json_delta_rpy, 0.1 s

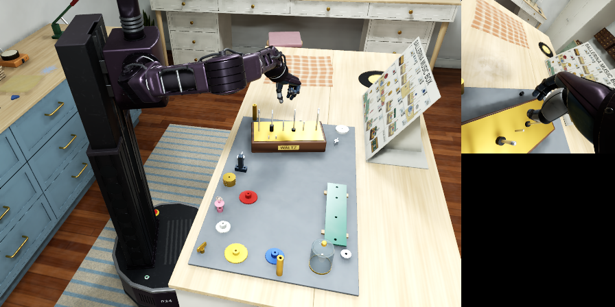R 526 -60 1041, -1 0 -100, 84 55 -1, 25, tips 12 20 104, 20 58 105, 5 58 105, -8 34 55, -18 33 49. Base. Camera 302 -1131 1704, 2 77 -64, 100 -6 -5

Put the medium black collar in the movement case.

{"arm": {"position": {"x": 15.1, "y": 10.2, "z": -14.2}, "rotation": {"roll": 0.0, "pitch": 0.0, "yaw": 0.9}}}
